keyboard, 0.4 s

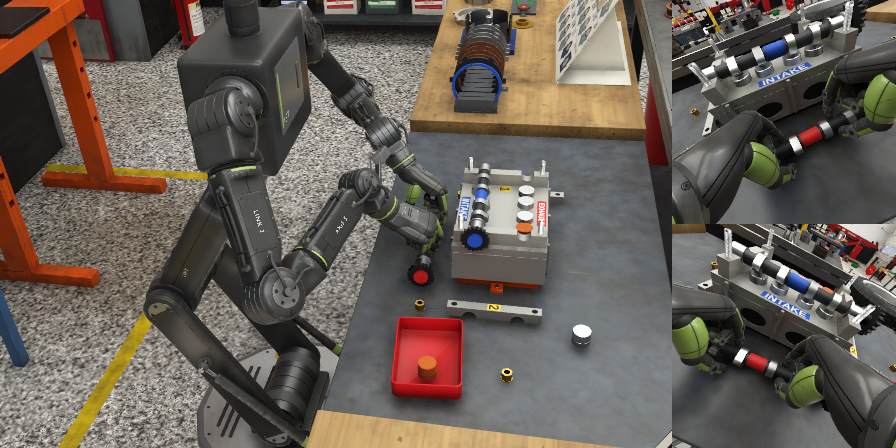R 103 994 1335, 7 96 26, 98 -1 -21, 6, tips 16 39 121, 15 75 125, 6 45 63, -10 43 56, -22 41 51. L 126 1009 1428, -7 93 -35, -97 2 24, 18, tips 15 -24 124, 15 -71 125, 7 -44 73, -10 -41 63, -21 -40 58. Base. Camera 1026, -4 57 82, 100 7 0

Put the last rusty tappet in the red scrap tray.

R> d19 r100 s7 k8 q4 z17 thumb -1 -17 3 index 0 2 1 middle 0 -1 7 ring 0 -2 4 little -1 0 3 L> x1 ring 0 0 1
